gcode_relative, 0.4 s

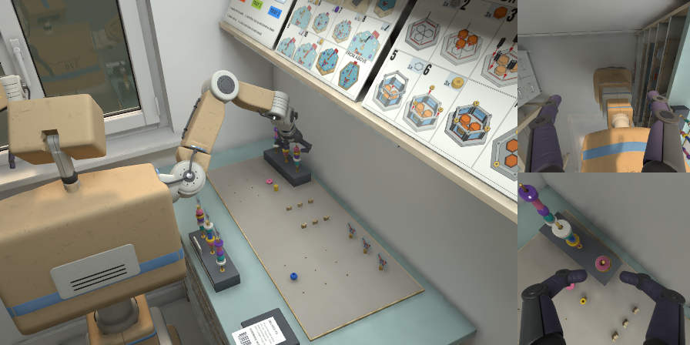R 278 -763 158, 34 -39 -86, -76 -65 0, 44, tips 0 -31 130, 0 30 131. L 398 97 320, 0 0 -100, 0 -100 0, 126, tips 0 75 146, 0 -74 147. Base. Camera -953 -87 1001, 77 -32 -56, -42 -91 -5

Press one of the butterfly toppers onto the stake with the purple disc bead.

T1 G91 G1 X-44.0 Y33.9 Z20.2 A-2.5 B-2.1 C-8.8 S43.7
T2 G91 G1 X0.0 Y0.4 Z0.1
